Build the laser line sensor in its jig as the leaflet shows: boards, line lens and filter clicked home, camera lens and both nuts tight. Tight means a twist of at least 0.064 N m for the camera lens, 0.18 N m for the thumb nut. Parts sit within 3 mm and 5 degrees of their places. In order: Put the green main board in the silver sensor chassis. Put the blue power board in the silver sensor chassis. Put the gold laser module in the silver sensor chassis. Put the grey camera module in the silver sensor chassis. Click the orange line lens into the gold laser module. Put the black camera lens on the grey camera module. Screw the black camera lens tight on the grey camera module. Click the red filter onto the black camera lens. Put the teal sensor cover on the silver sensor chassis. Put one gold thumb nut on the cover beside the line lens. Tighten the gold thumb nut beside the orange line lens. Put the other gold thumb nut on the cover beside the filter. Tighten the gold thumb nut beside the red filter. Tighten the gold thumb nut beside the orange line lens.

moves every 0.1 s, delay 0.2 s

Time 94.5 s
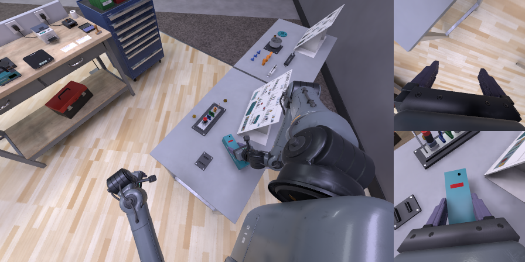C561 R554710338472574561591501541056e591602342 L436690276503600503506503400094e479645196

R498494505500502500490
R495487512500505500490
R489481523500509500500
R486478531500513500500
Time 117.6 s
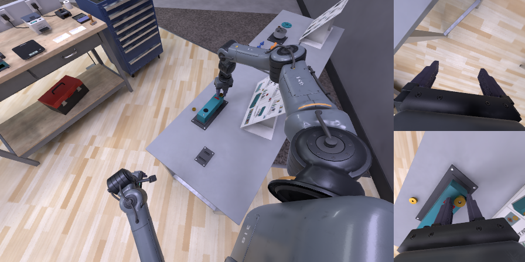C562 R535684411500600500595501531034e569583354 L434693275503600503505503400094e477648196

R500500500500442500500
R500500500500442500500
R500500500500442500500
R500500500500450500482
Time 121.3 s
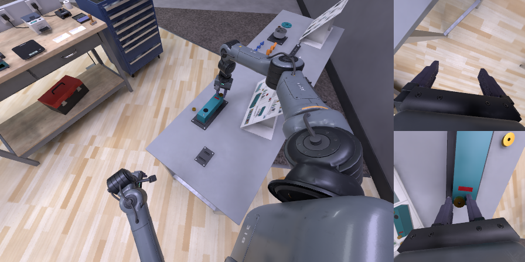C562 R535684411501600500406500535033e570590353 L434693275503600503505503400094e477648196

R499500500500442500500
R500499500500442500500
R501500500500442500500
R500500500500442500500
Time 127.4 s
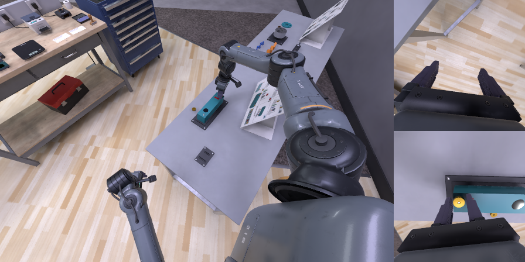C562 R535684411500600500467500406034e570588353 L434693275503600503505503400094e477648196

R500500500500442501500
R500500500500443500500
R500500500500442500500
R499499500500442500500
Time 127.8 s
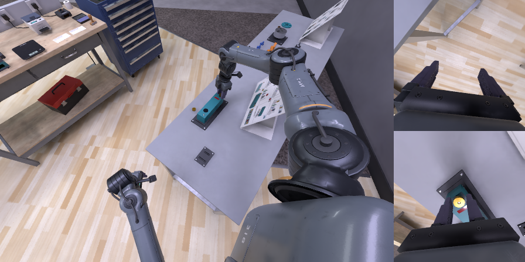C562 R535685411499600500553500415034e570585354 L434693275503600503505503400094e477648195

R500500500500442500500
R500500500500442500500
R500500500500442500500
R500500500500442501500
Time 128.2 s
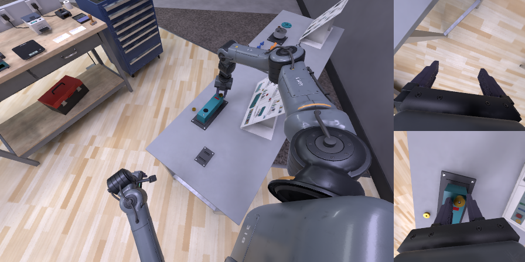C562 R535685411500600499599500488034e569584354 L434693275503600503505503400094e477648195

R500500500500442501500
R501500500500443500500
R500500500500443500500e498493501
R500500500500442500500
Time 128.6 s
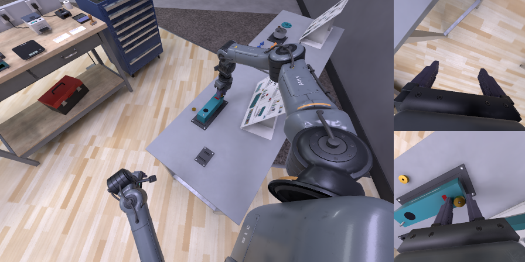C562 R536685411500600499572500569034e568583354 L434693275503600503505503400094e477648195

R500499500500442500500
R500500500500450500482
R500500500500492500500
R500500500500536500500
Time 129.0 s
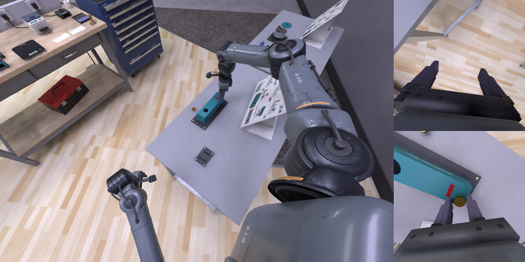C562 R535684411501600500493500600034e568580355 L434693275503600503505503400094e477648195

R500500500500555500500
R500501500500558500500
R500501499500558500500
R500501499500558500500
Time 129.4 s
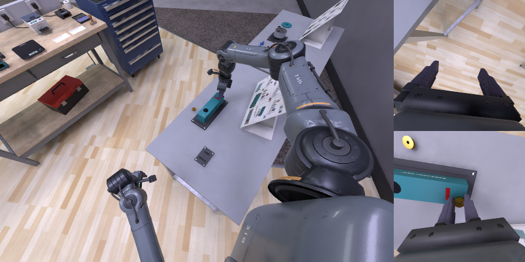C562 R535684411500600499542500591024e568581355 L434693275503600503505503400094e477648195

R500501499500558500500
R500501499500557500500
R500501499500557500500e501501500
R500501499500558500500
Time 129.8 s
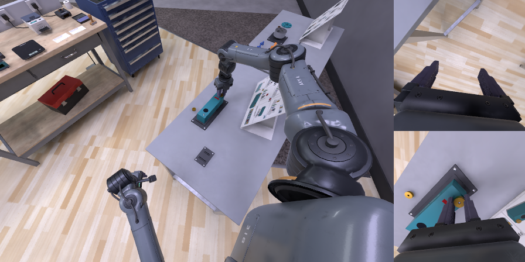C562 R535684412500600500597500524024e569583354 L434693275503600503505503400094e477648195

R499501499500558500500
R499501499500558500500
R499501499500558500500
R499501499500558500500
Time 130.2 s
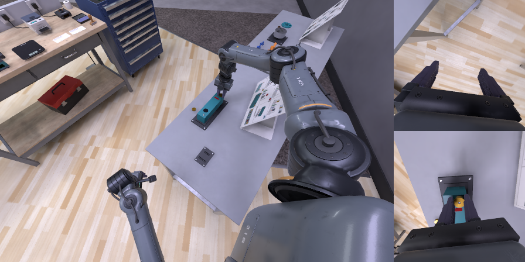C562 R536684412500600500580500440024e570584354 L434693275503600503505503400094e477648195

R499501499500558500500
R499501500500558500500
R499501500500557501500
R499501500500557501500
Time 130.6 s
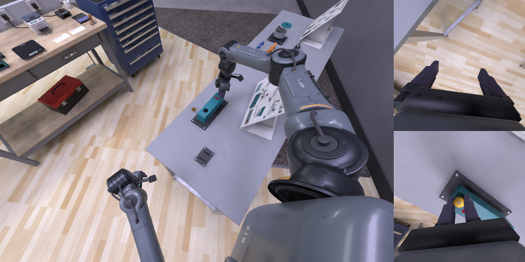C562 R536684411500600500503500400024e570586353 L434693275503600503505503400094e477648195

R499501500500558500500e499501500
R499501500500558500500
R499501500500558500500
R500501500500558500510
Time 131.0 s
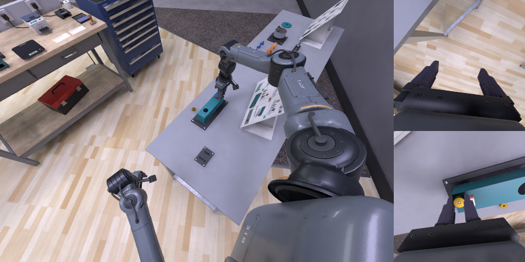C562 R535684411500600500425500434024e570587353 L434693275503600503505503400094e477648195

R500501500500558500509
R500501500500554500500
R500501500500533500500
R500500500500511500500
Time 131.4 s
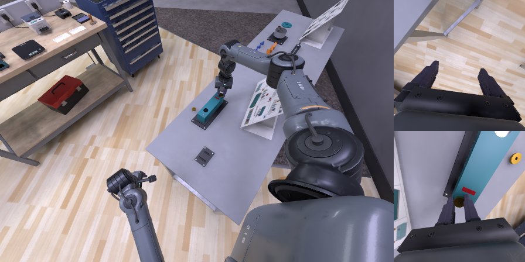C562 R535684411500600500401500517026e570589353 L434692275503600503505503400094e477648196

hold
hold
hold
hold
R500500500500475500500
